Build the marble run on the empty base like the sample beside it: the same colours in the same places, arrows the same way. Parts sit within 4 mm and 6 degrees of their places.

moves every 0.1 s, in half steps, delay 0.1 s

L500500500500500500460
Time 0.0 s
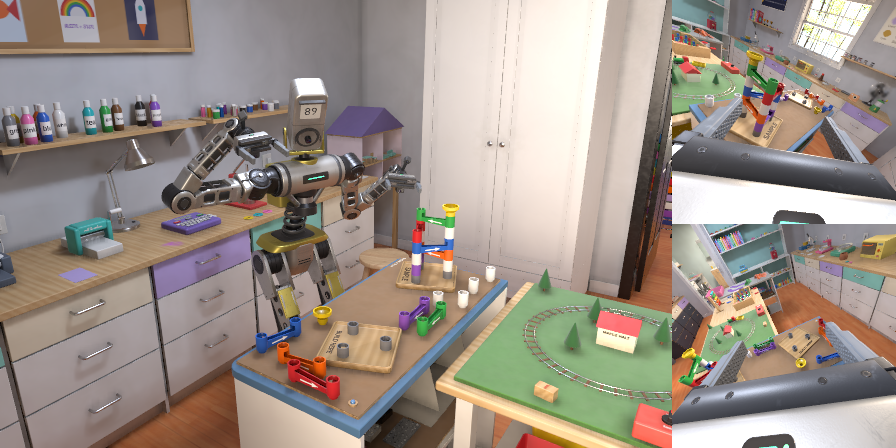C519 R448577640562529427423505437110e369611656 L562630744503507400401487496110e510672823

L510506490500500500460
L526516477500500500460
L548528460500500500482
L568540442
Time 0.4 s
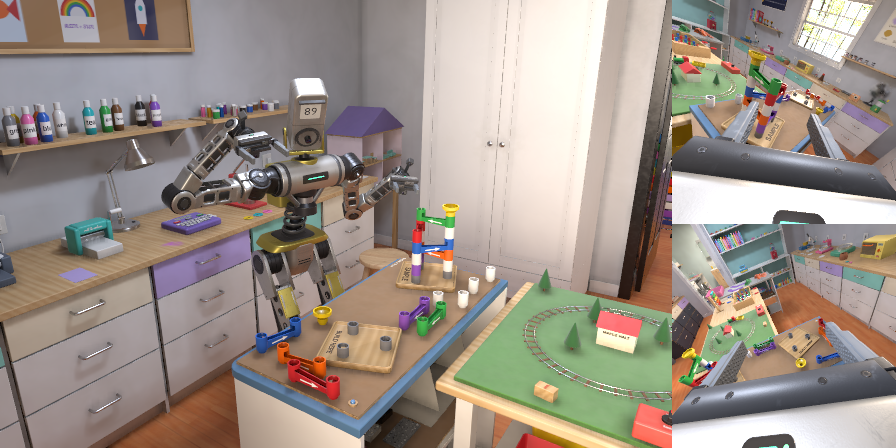C519 R448577640562529427423505437110e369611656 L566632740503507400401487496055e512672822

L578548428
L584554420
L586558416513498502500
L587562415529496504500
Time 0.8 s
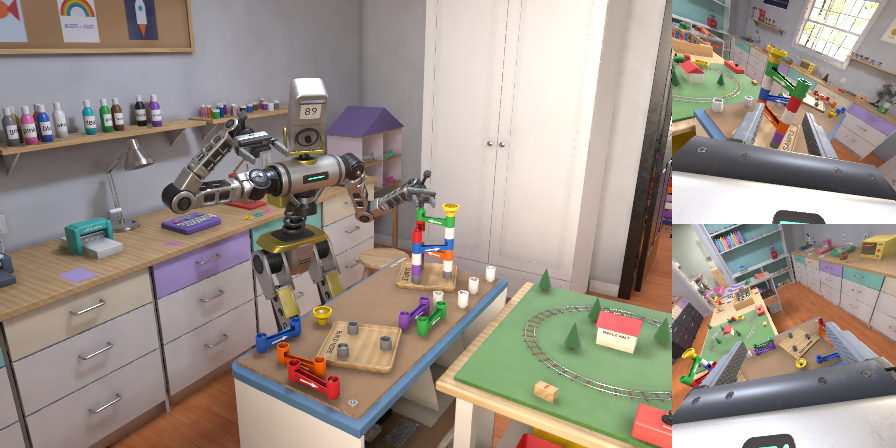C519 R448577640562529427423505437110e369612656 L584644722502510401401486496054e532673815

L587564415544492504500
L584568415554490506500e633428471
L579564423557488506500e624426453
L571556435553488505500e601436437
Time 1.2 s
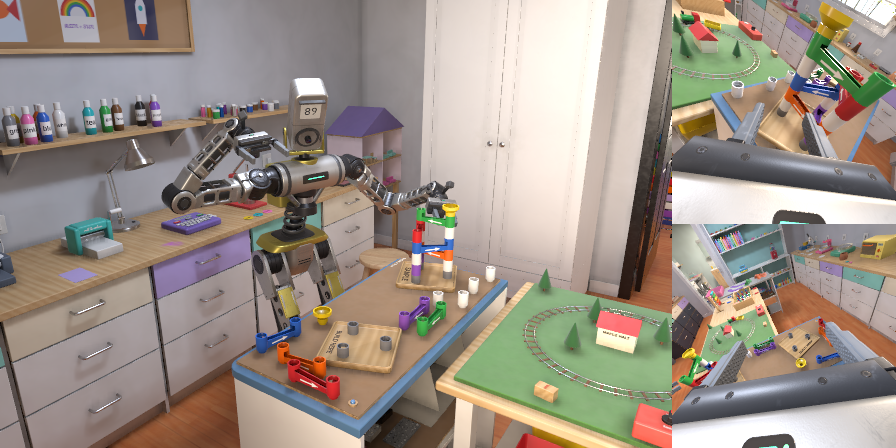C519 R448577640562529427423505437110e369612656 L600656706506540408402486488054e553663811

L566552441549486503500e577460412
L567552440549486503500e561476386
L566552434549486503500e548478365
L564550430548486502500
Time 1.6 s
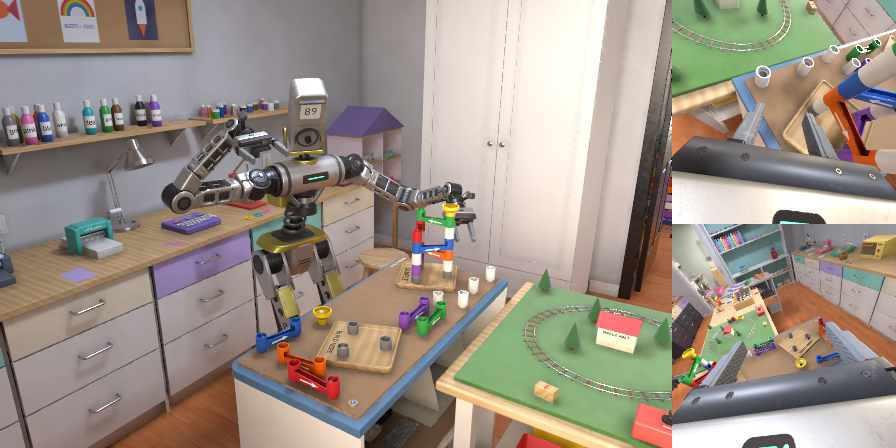C519 R448577640562529427423505437110e369611656 L616669692512573433404491473054e573653786

L562550429544488499500
L555544436537490499500
L540530450524492500500
L523518467514494500500
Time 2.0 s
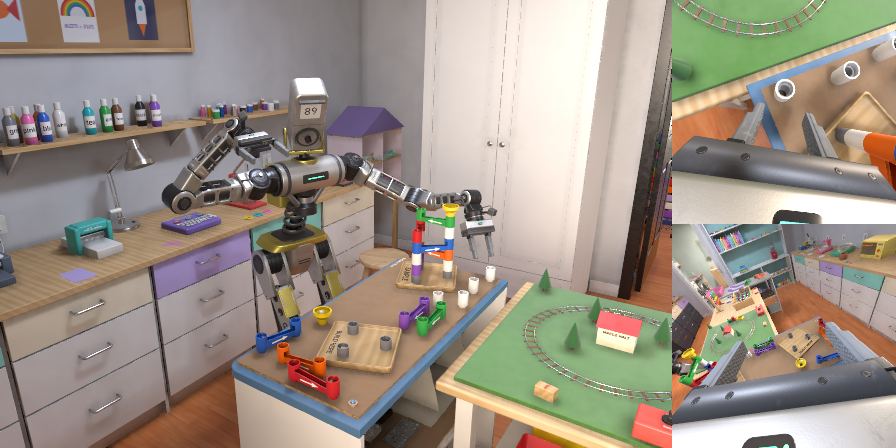C519 R448577640562529427423505437110e369612656 L627678680515587454406498465054e576647764

L512508484
hold
hold
L498500499
hold
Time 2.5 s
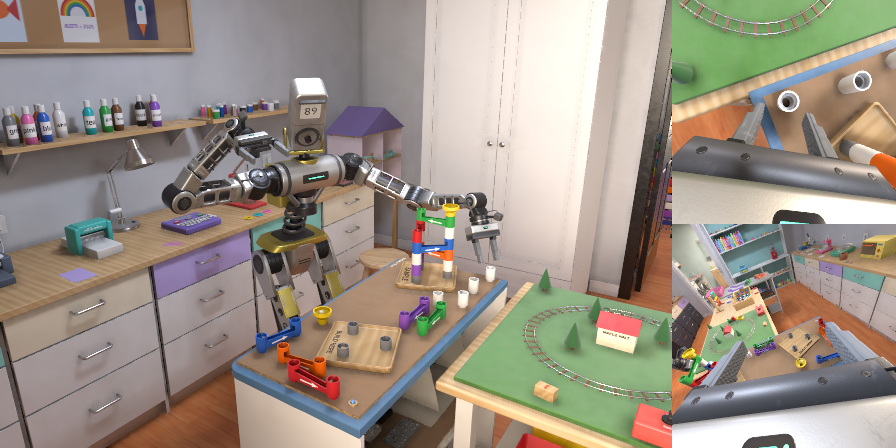C519 R448577640562529427423505437110e369612656 L629679677516589458407500464054e576643756

hold
hold
L503520485501500498500
L505542472
L506552470
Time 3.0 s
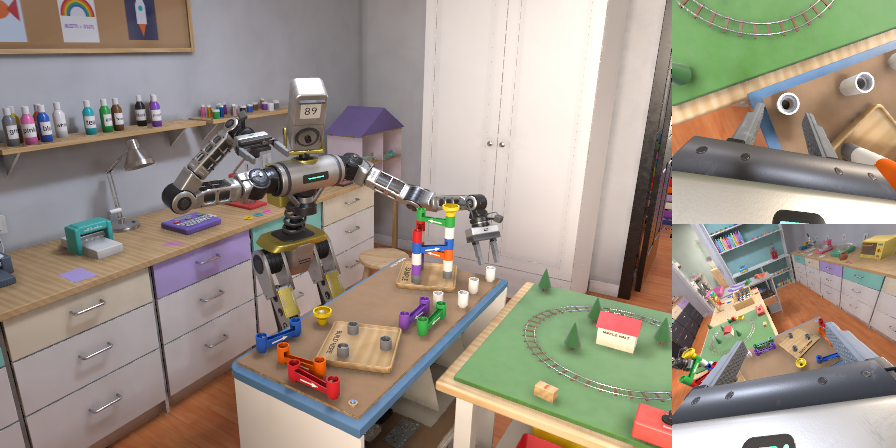C519 R448577640562529427423505437110e369612656 L629684674517589458407500464054e574643752

L507546476
L506530485
L503514492
hold
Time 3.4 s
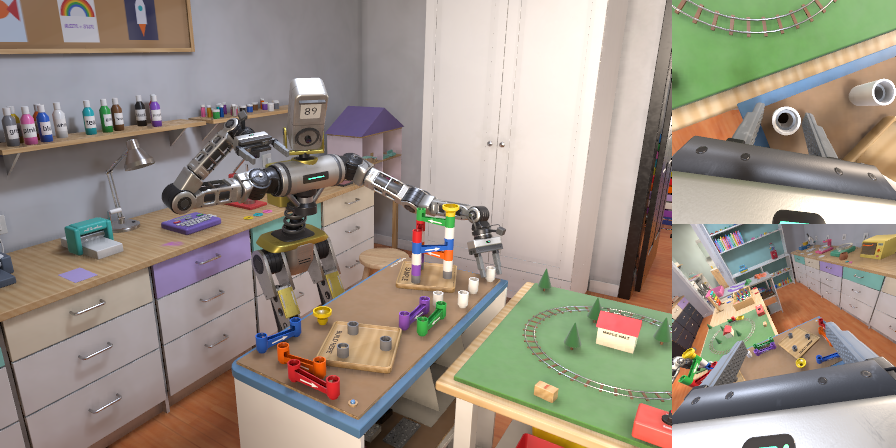C519 R448577640562529427423506437110e369612656 L631690670517589458407500464054e573642747

L500502500
L500502500500500500470
hold
hold
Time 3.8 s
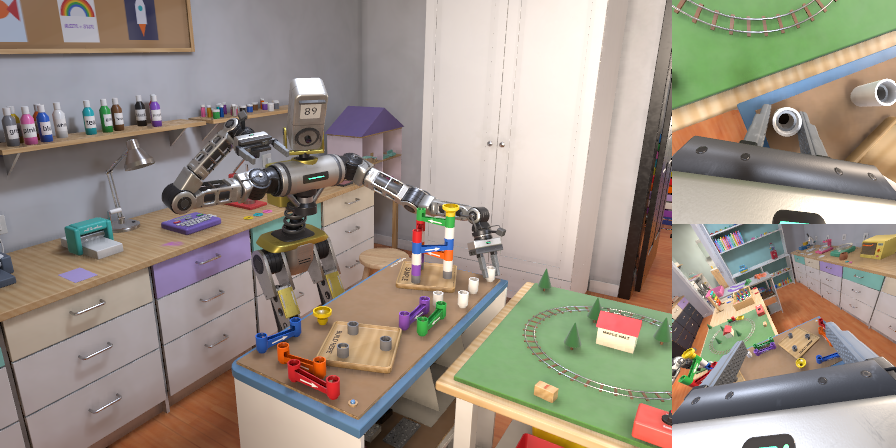C519 R448577640562529427423505437110e369612656 L631691670517589458407500464031e572642746

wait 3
R500500497 L500500500500500500490
R497500483506502499500
R491504457512506496500
R487512425520512497500
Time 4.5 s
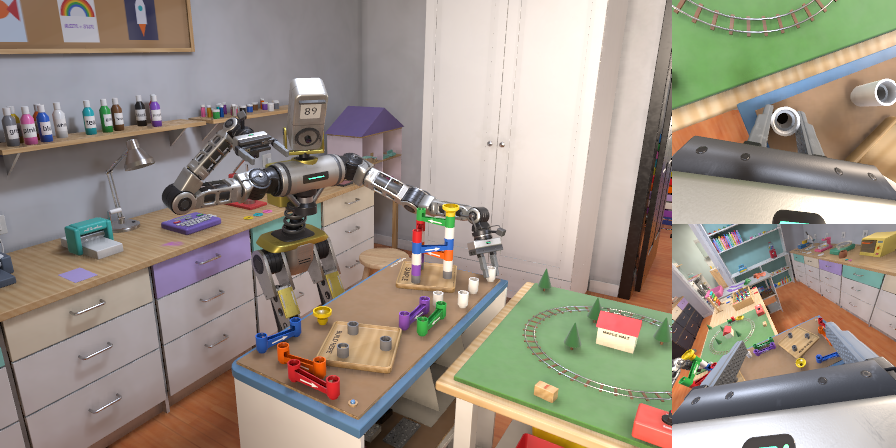C519 R447577636561531427421509439110e370613655 L631691670517589458407500464031e572642746

R482528394528518498500
R475554369536524501500e521532481
R466586354541530504500e529544476
R460622349546534511500e529548479
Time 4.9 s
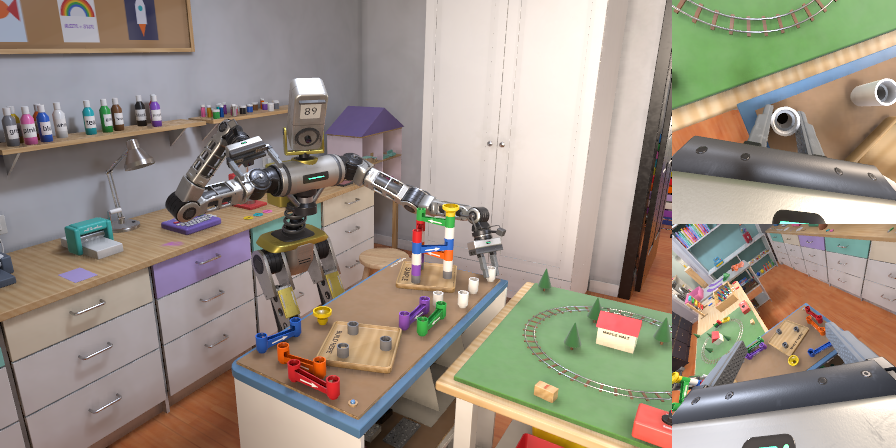C519 R443585614551547428414521453110e373617652 L631691670517589458407500464031e572642746

R452656356551536519500e529548484
R446680379552536524500e528550488
R442690408548532529500e523550495
R442684437544528531500e521546498
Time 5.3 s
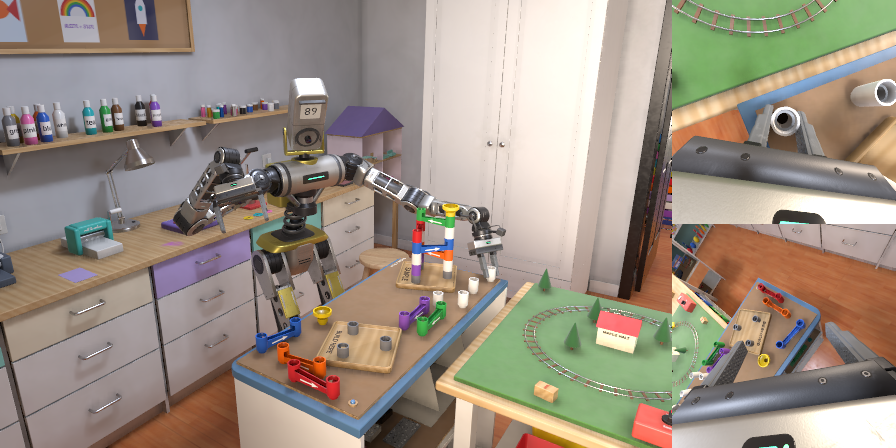C519 R433619586526577441403520484110e379627648 L631691670517589458407500464031e572642747

R445660464538522529500e517540500
R455626483529516525500e514532500
R470582494519510518500e509520501
R486540500509506509500e504508501
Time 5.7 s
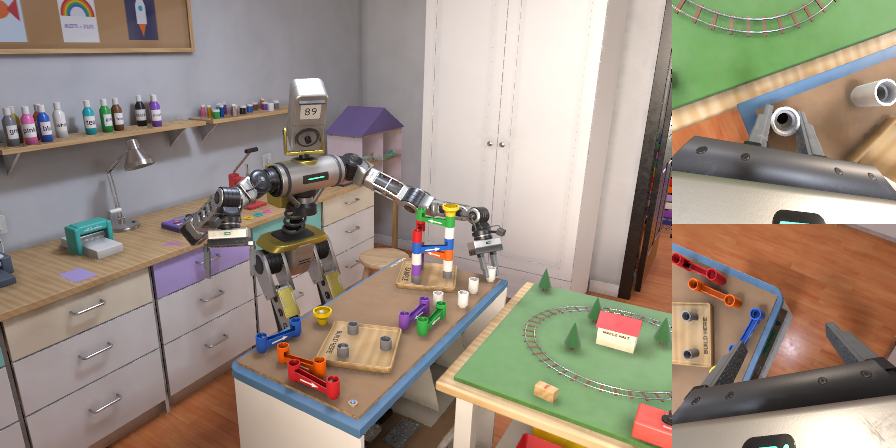C519 R422651578501592462400501501110e383637648 L631691670517589458407500464031e572642747

Re502504501
hold
R500498500
hold
L500488500
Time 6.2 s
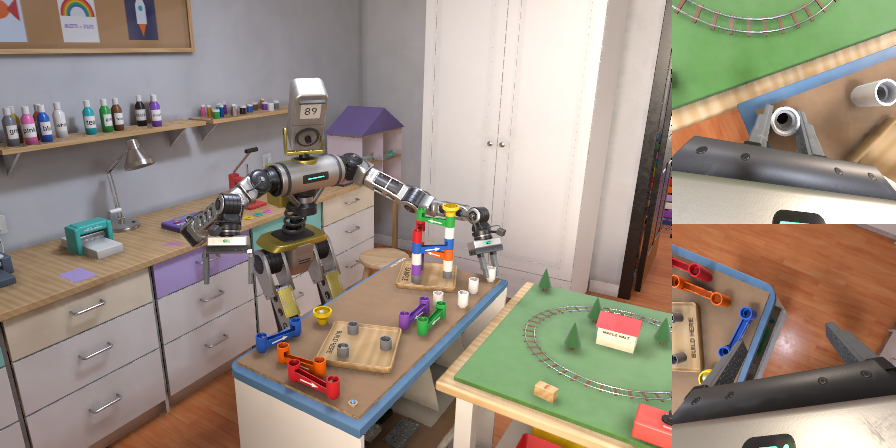C519 R422652578500593462400500502110e383637648 L631691670517589458407500464031e572642746

L500466500
L500438500
L500412500
L500390500
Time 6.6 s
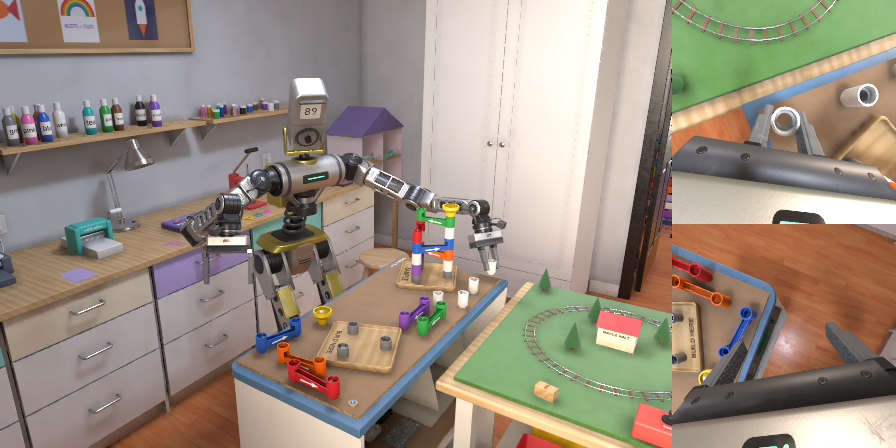C519 R422652578500593462400500502110e383637648 L631679670517589458407500464031e575638748

L500380500
L500376500e509446484
L500376500
L498380499
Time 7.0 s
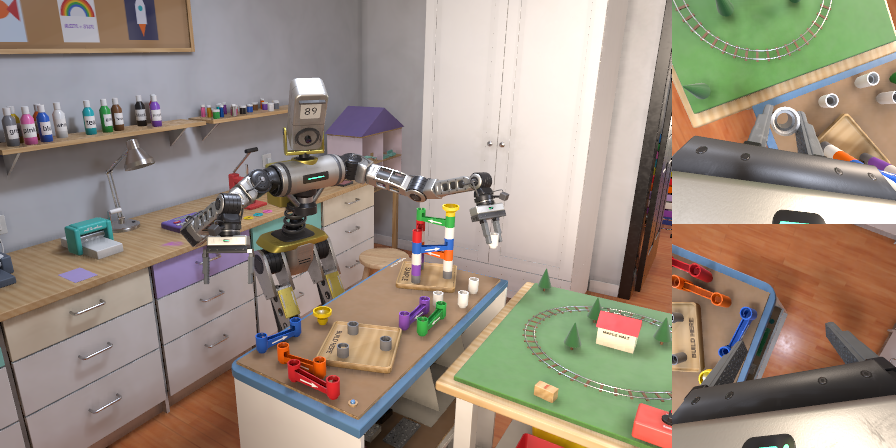C519 R422652578500593462400500502110e383637648 L630653670517589458407500464031e577627745

L500388500
L500406500
L500432500
L500460500
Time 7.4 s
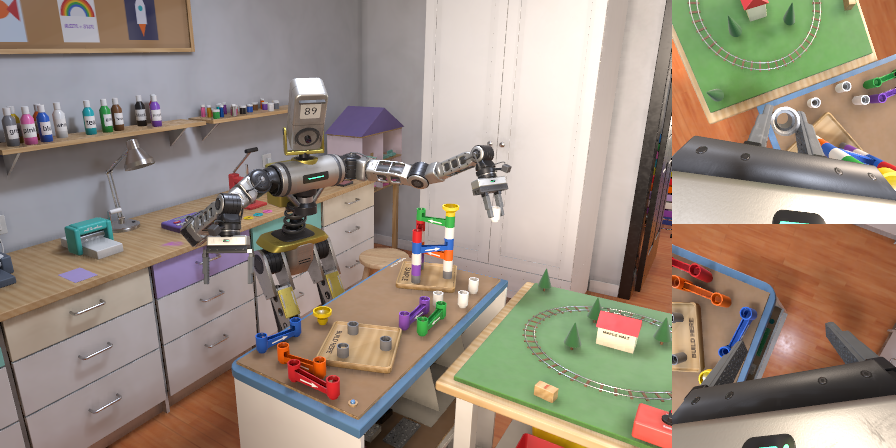C519 R422652578500593462400500502110e383637649 L630633670517589458407500464031e577614742

L500482500
hold
hold
hold
B500500494
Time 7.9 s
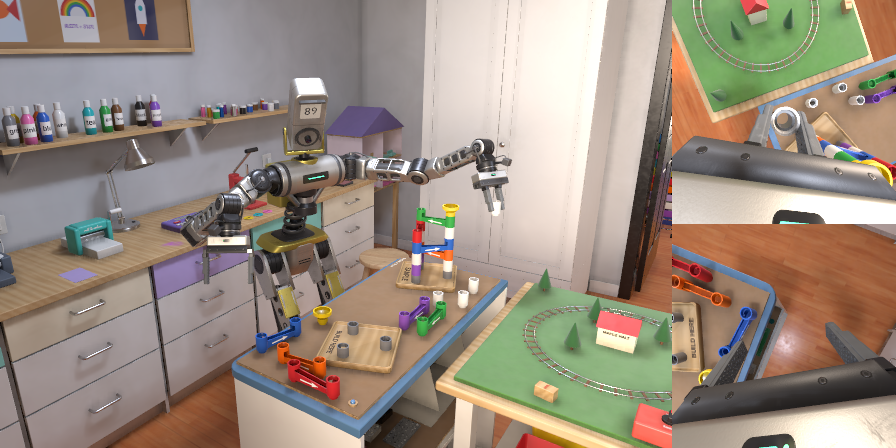C519 R422652578500593462400500502110e383637649 L630631670517589458407500464031e576612741

B500500484
B500500472
R496500499 L498500496 B500500461
B500500451
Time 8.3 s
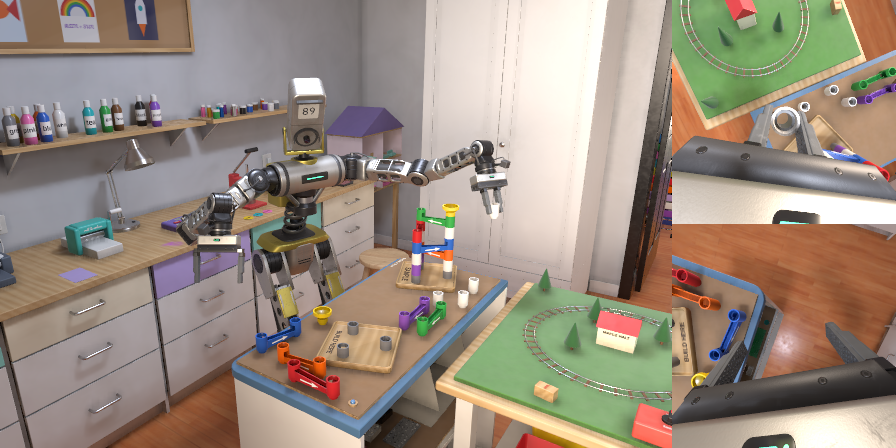C519 R412652581497593462400500508110e379637652 L626631661514589457405500469031e576612736

B500500442
R499502502 L498500499 B500500434
B500500428
R497500500 L498500499 B500500423
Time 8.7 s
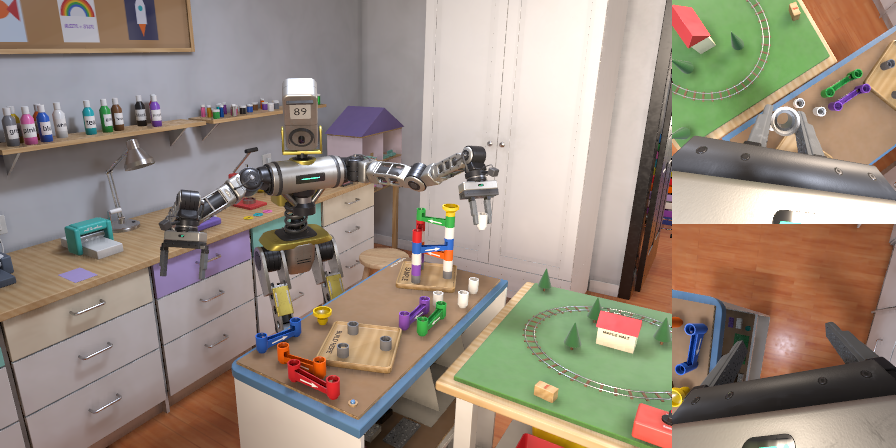C519 R382652592491593463403500525110e363637667 L607631632506589455401500487031e571612717

B500500421
B500500420
L500498500 B500500421
B500500423
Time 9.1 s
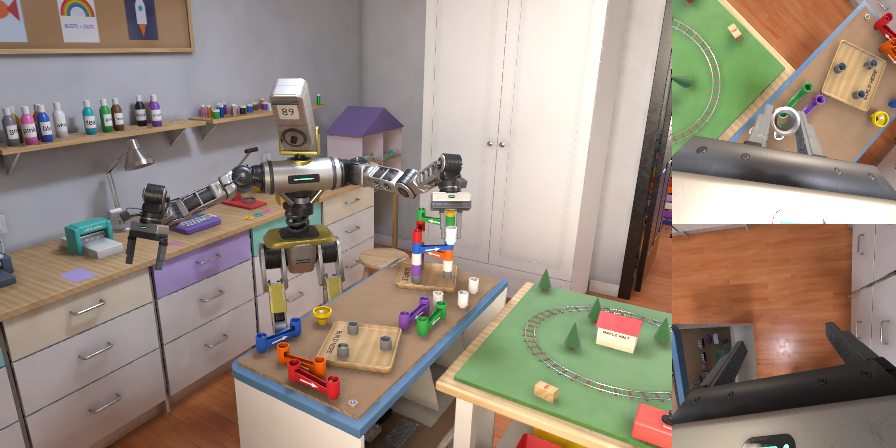C519 R343652618482593467413501550110e343637698 L570631597495589455401500513031e557612686

B500500427
R502500501502500501500 B500500433
B500500441
R501500498 L503500500 B500500450
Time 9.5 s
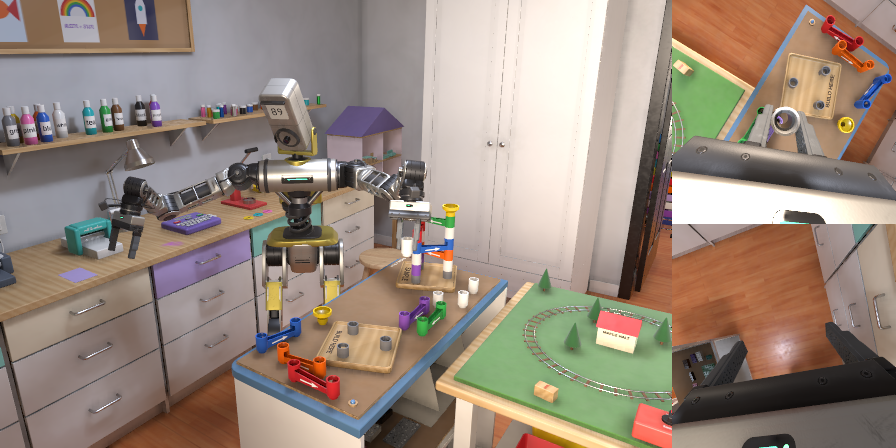C519 R319652644475593472425500566110e335637722 L537631578486589457405501532031e542611668

B500500460
R501500498 L502500501 B500500470
L503500502 B500500482
R501500498 B502500493
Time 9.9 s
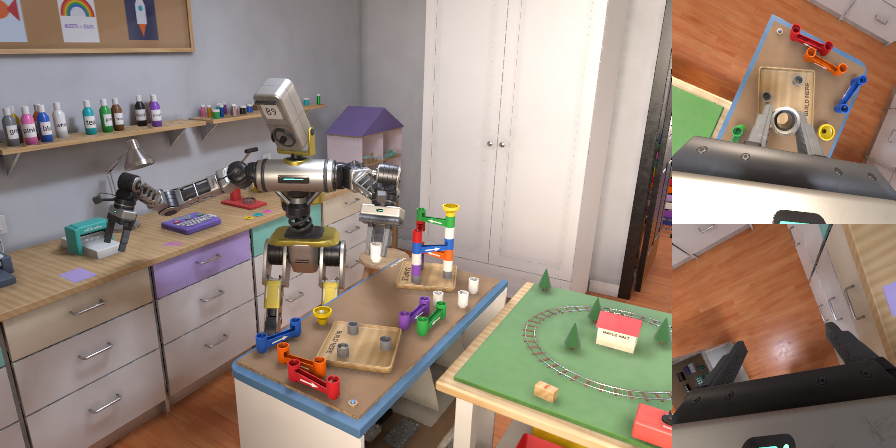C519 R310652657473593474431500573110e333637733 L521631572482589458409501541031e535611661

R502500497 L504500501 B511500499
B526500501
B541500501
B550500501
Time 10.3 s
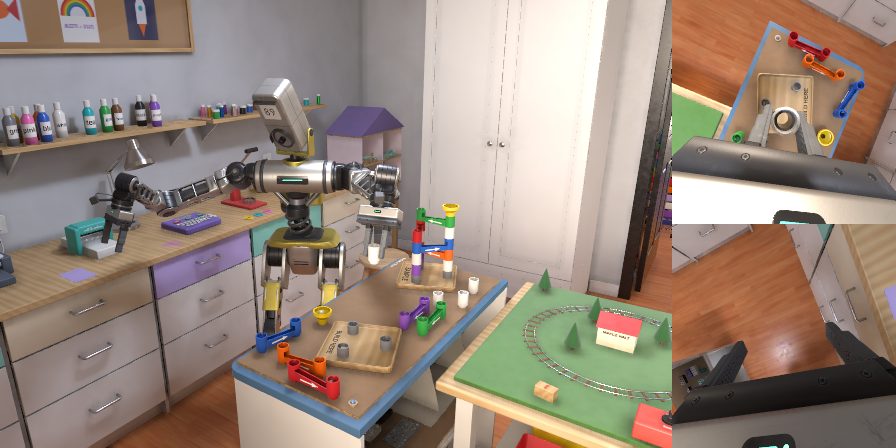C519 R309652651473593474432500573110e332637729 L520630565482589458409501541031e534612656

B549500501
B538500501
B522500501
hold
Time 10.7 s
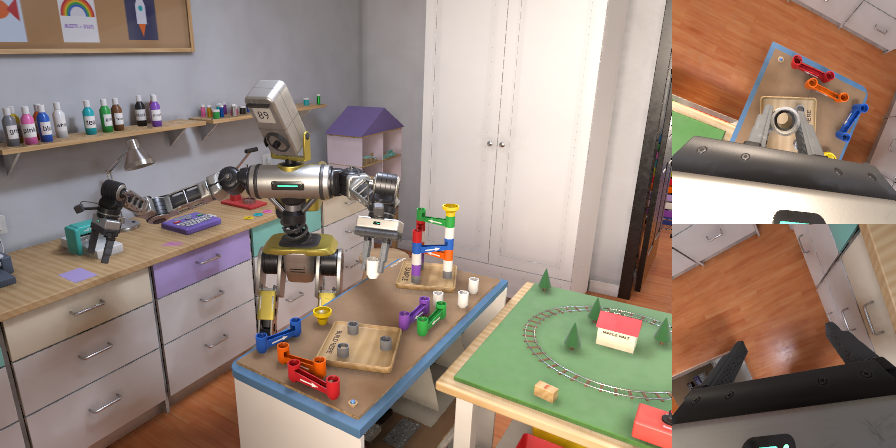C519 R307653631473593475431500573110e330637709 L519631546482589459409500541031e531612636

hold
R500498503
hold
hold
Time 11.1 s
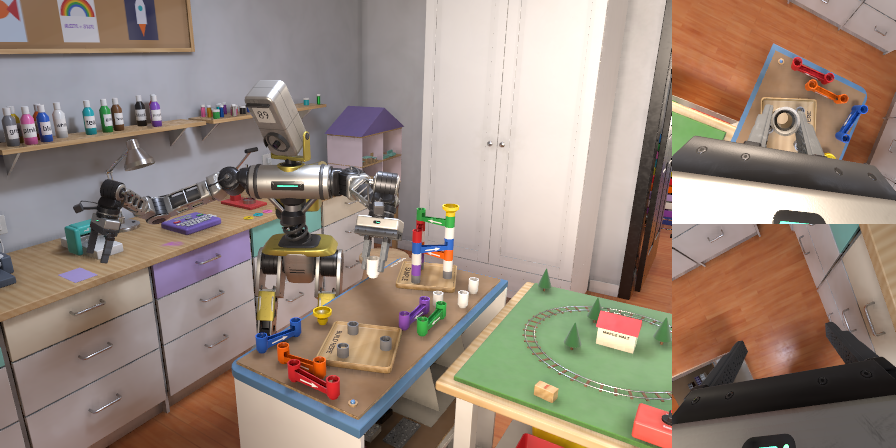C519 R307652631473593474431500573110e330637707 L519631547482589458409500541031e531612635

hold
hold
L500520517500492500500
L500540539501482498500
L501562557503470500500
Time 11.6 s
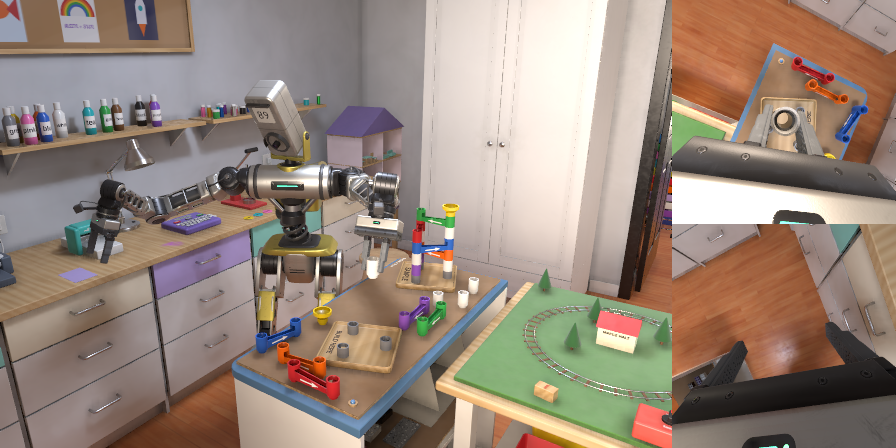C519 R307653631473593474431500573110e330637707 L519633549484589458407501537031e536619637

L499570568502462501500
L498566562500466503500
L498548548499476502500
L500528527500488500500
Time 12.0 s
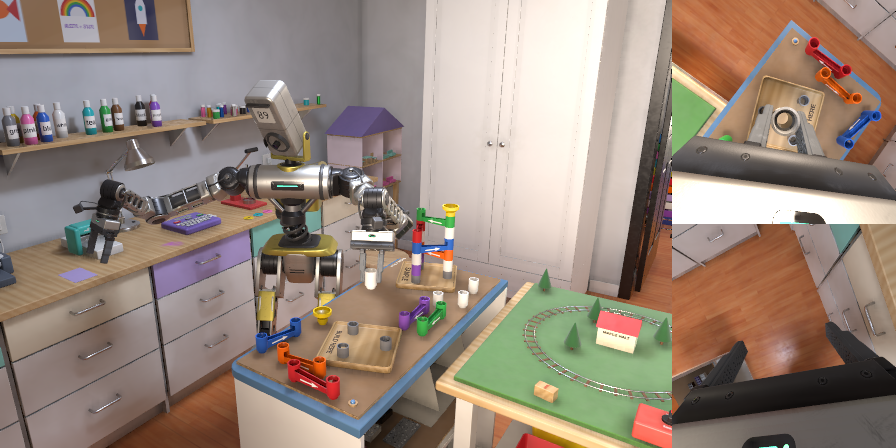C519 R307652631473593474431500573110e330637707 L518645560493589455401500517031e544633643

L499514512
hold
hold
hold
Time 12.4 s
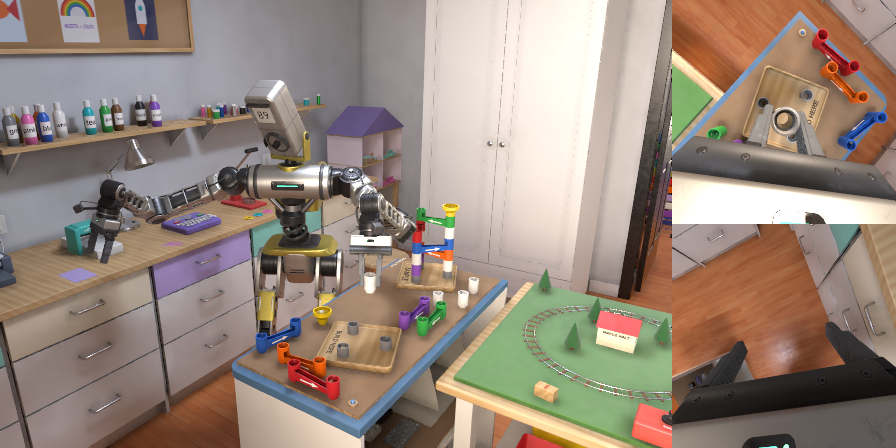C519 R307652631473593474431500573110e330637707 L518649564495589455401500512031e547636646

L500500500
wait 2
L507524497500498500500
L512554494
L512586494500496500500e503540520
L508600496499496502500e501548523
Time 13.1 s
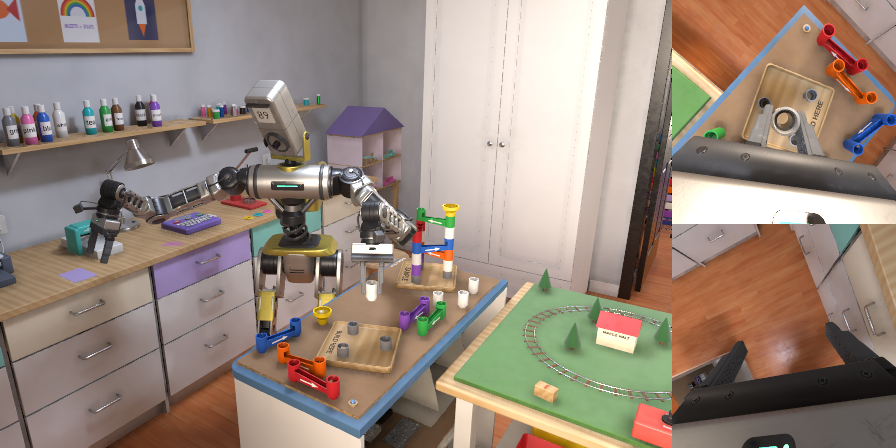C519 R307652631473593474431500573110e330637707 L520657563496589455401501510031e547638647

L504590498499496502500
L501564498
L500534500
L500514500
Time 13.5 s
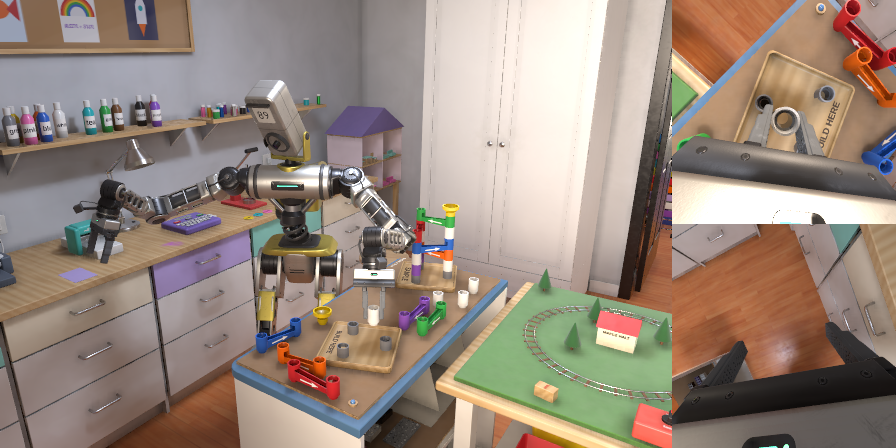C519 R307652631473593474431500573110e330637707 L521674563496589455400500508031e548647652

L500502500
hold
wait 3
L517504490
L534510480
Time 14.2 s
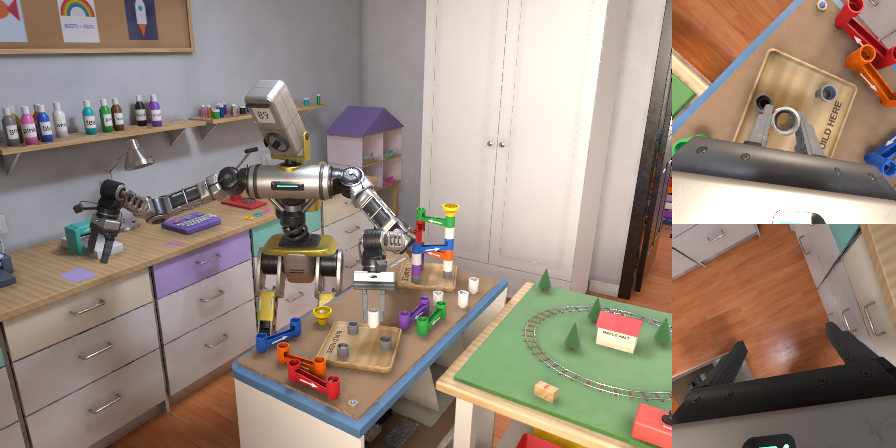C519 R307652631473593474431500573110e330637707 L521674562496589455400500508031e548647651

L540522474
L535532478
L519532487
L507526497
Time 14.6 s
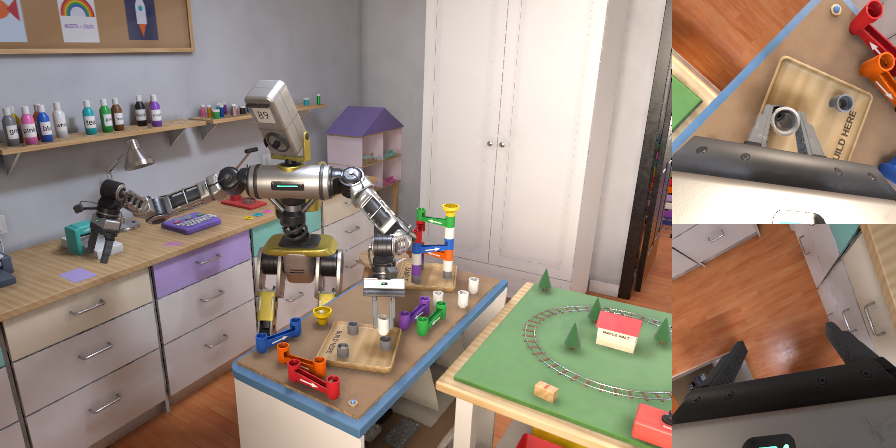C519 R307652631473593474431500573110e330637707 L528678558496589455400500508031e547646651

L500520500
L500514500
L500508500
hold
